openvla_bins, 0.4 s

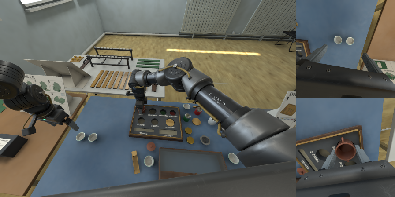R -50 72 776, 1 65 76, 9 -76 65, 58. L -396 130 506, 0 65 76, -98 -15 13, 110. Base. Camera 693, 0 -65 -76

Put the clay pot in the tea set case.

128 129 130 128 128 128 121 128 128 128 128 128 128 255 128 128 128
